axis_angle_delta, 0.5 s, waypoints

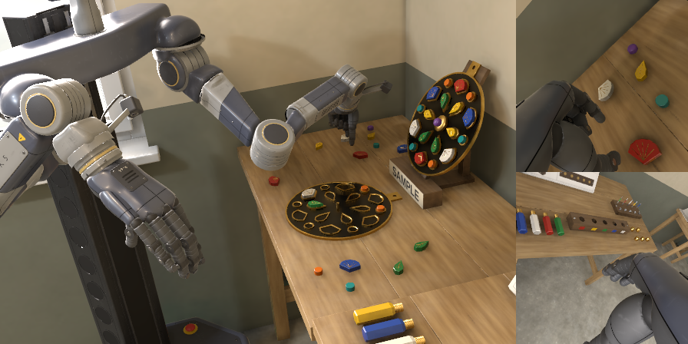R 478 -350 313, 0 0 -100, 100 0 0, 96, tips 15 -12 123, 21 106 124, 4 106 125, -13 107 122, -28 104 102. L 351 558 56, 0 -1 -100, 59 -81 1, 25, tips 15 -19 124, 15 -75 125, 6 -43 74, -10 -41 66, -22 -39 59. Base. Camera 969 -790 752, -51 72 -47, 84 52 -12

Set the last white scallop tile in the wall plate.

right position: 0.0 0.1 0.1; rotation: -0.77 -0.64 -0.03 0.1
left position: -5.2 8.2 -1.5; rotation: 0.68 0.19 -0.70 0.7; gripper: 2.5; thumb: 0.0 0.0 0.0; index: 0.0 0.0 0.0; middle: 0.0 0.0 0.0; ring: 0.0 0.0 0.0; little: 0.1 0.0 0.0
base: 0.0 0.0 0.0
